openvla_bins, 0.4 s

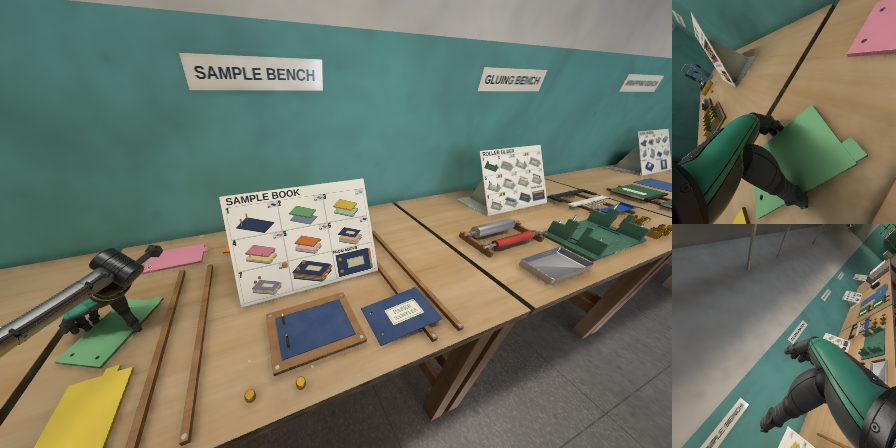R 303 -150 17, -52 -52 68, 85 -42 33, 96, tips 15 -12 123, 21 106 124, 4 106 125, -13 107 122, -28 104 102. L -544 248 551, -4 90 42, 100 7 -6, 96, tips 15 13 123, 21 -102 124, 3 -103 125, -12 -114 117, -28 -111 98. Base. Camera 1338, 1 -85 -53

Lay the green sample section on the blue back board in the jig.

128 128 128 128 128 128 255 128 128 128 128 128 128 128 128 128 128 128 128 128 128 128 128 125 126 128 128 128 227 126 128 128 128 128 128 128 128 128 128 128 128 128 128 128 128 128 128
